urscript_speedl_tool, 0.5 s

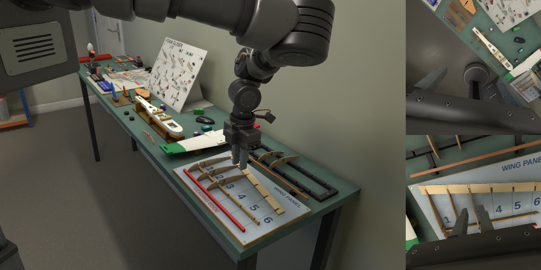R 107 475 735, 0 100 0, 52 0 -85, 24. L -342 94 1203, 0 100 0, 88 0 -47, 110. Base. Camera 548, 0 46 89, 100 0 0

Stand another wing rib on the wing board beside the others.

speedl(in_tool([0.229, 0.003, -0.001, 0.00, -0.01, -0.02]), a=5) # right
rq_move(200) # right
speedl(in_tool([0.000, 0.000, 0.000, 0.00, 0.00, 0.00]), a=5) # left
rq_move(0) # left
set_base([0.000, 0.000, 0.000])
